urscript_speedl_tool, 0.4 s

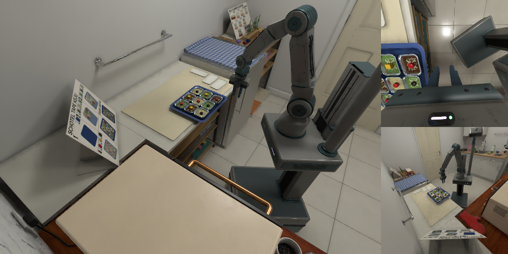R 311 758 1099, 0 100 0, 86 0 -51, 25. Base. Camera 872, 2 69 73, 100 -3 0

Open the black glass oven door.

speedl(in_tool([0.001, 0.000, 0.000, 0.00, 0.00, 0.00]), a=5)
rq_move(197)
set_base([-0.236, -0.017, 0.361])
